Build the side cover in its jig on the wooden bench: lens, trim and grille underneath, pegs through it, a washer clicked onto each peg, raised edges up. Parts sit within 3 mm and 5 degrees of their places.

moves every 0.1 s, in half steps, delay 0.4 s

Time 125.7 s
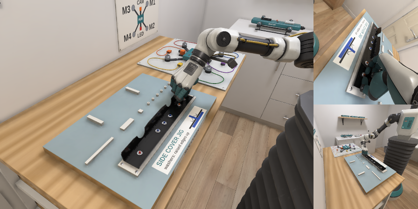C538 R527605396484598512440500420014t515526611i517567611m506543571r490540563l478539557e625556399

R502442491t501501500i500499500l501500501
R508434484t503506500i501493500
R517438475t502507500i501492500
R520442470
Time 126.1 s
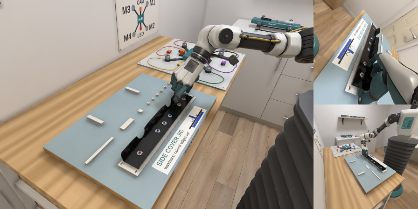C538 R528601396484598512439500420051t512502616i514593617m506543574r490540566l478539559e626552403

R518450473
R514466474
R505484480e477388530
hold
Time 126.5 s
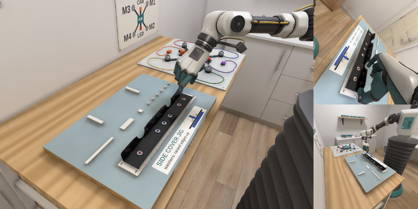C538 R530589393484598513439500421040t515509616i515585617m506543574r490540566l479539560e629533414

hold
hold
hold
hold
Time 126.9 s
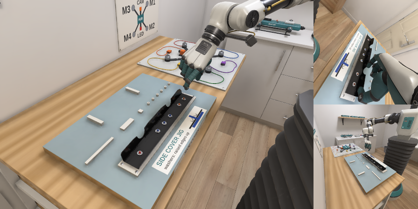C538 R532584389484598512439500420039t515509616i515584617m506543574r490540566l479539560e626510421

hold
hold
hold
hold
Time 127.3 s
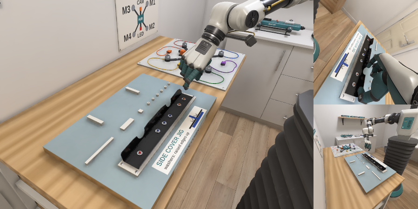C538 R532584389484598512439500420039t515509616i515584617m506543574r490540566l479539560e626510421

hold
hold
hold
hold
